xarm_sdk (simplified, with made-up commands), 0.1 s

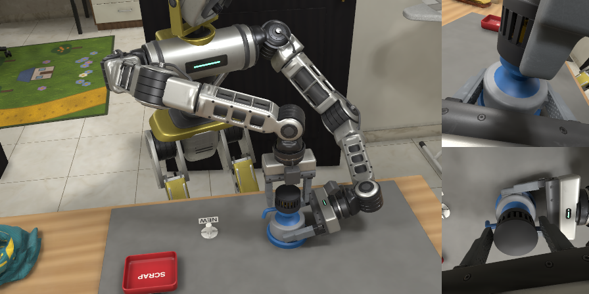R 485 56 128, 0 0 -100, 24 97 0, 74. L 483 50 48, -26 -92 -29, -96 27 0, 84. Base. Camera 1223 -329 866, -78 25 -58, 34 94 -6
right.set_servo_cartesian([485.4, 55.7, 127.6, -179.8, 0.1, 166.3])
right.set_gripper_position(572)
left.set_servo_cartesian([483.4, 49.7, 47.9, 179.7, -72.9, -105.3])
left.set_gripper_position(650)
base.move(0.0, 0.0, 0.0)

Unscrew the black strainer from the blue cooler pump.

right.set_servo_cartesian([486.3, 56.1, 127.6, -179.8, 0.1, 166.3])
right.set_gripper_position(263)
left.set_servo_cartesian([483.3, 49.7, 45.9, 179.7, -72.9, -105.3])
left.set_gripper_position(573)
base.move(-0.1, 0.0, 0.0)
